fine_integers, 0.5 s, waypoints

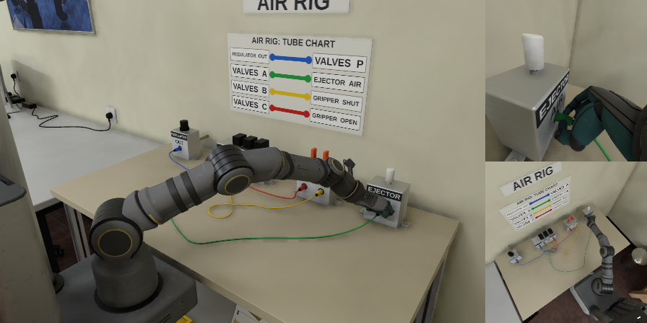R 657 -348 39, 60 -3 -80, -4 -100 0, 3, tips 13 26 91, 15 46 93, 6 37 53. Base. Camera -288 -627 602, 71 58 -40, 63 -78 -3
65747,-34815,3943,29649,-654,9905,275,1309,2643,9082,1535,4617,9304,564,3739,5308,0,0,0

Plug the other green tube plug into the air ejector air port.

66443,-34602,3909,29660,-580,9930,0,1746,4585,7853,2150,2347,7361,560,3741,5301,19,-11,4
